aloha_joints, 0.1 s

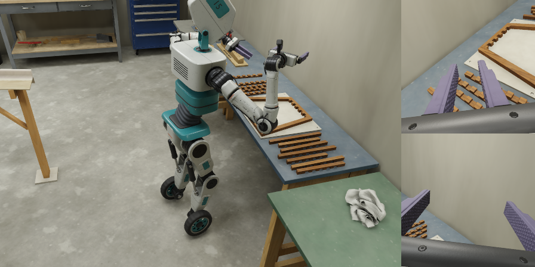R joints 34 56 46 128 -88 89 11, 392 -354 493, 90 43 -7, 43 -90 -1, 128. L joints 64 70 -61 103 -58 39 -47, 564 191 227, 51 -77 -39, -85 -53 -7, 35. Torso joints 385. Base. Camera -852 -1514 1130, 43 69 -58, 86 -50 4
[1.123, 1.214, -1.061, 1.801, -1.015, 0.676, -0.826, 0.27, 0.592, 0.978, 0.800, 2.237, -1.529, 1.553, 0.186, 1.00, 0.385, 0.000, 0.000, 0.000]

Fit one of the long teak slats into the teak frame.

[1.185, 1.204, -1.156, 1.804, -1.241, 0.613, -0.568, 0.27, 0.592, 0.978, 0.800, 2.237, -1.528, 1.553, 0.186, 1.00, 0.385, 0.000, 0.000, 0.000]
